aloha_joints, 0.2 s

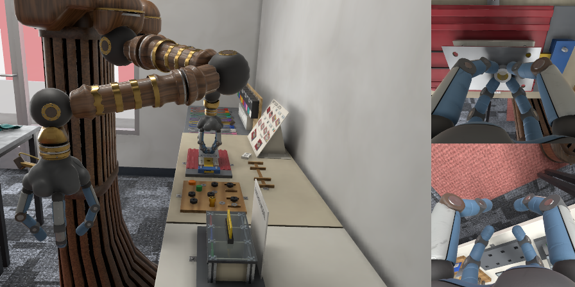R joints 37 87 103 122 100 81 0, 48 -720 199, 0 0 -100, 94 34 0, 60, tips 0 -40 179, 40 0 179, 0 40 179, -40 0 179. L joints 68 84 -125 138 -122 72 32, 402 273 87, 0 0 -100, 72 -70 0, 26, tips 0 23 178, 24 -1 179, 0 -23 178, -22 0 178. Torso joints 463. Base. Camera 349 -1459 644, 5 96 -29, 100 -3 5
[1.195, 1.461, -2.188, 2.401, -2.121, 1.260, 0.558, 0.13, 0.000, 0.023, 0.178, 0.024, -0.001, 0.179, 0.000, -0.023, 0.178, -0.022, 0.000, 0.178, 0.647, 1.511, 1.798, 2.123, 1.744, 1.414, -0.001, 0.31, 0.000, -0.040, 0.179, 0.040, 0.000, 0.179, 0.000, 0.040, 0.179, -0.040, 0.000, 0.179, 0.463, 0.000, 0.000, 0.000]

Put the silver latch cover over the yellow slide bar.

[1.193, 1.447, -2.187, 2.403, -2.138, 1.281, 0.565, 0.06, 0.000, 0.007, 0.170, 0.000, 0.000, 0.165, 0.000, 0.000, 0.166, -0.001, 0.000, 0.167, 0.648, 1.511, 1.798, 2.123, 1.744, 1.414, -0.001, 0.31, 0.000, -0.039, 0.179, 0.040, 0.000, 0.179, 0.000, 0.040, 0.179, -0.040, 0.000, 0.179, 0.463, 0.000, 0.000, 0.000]
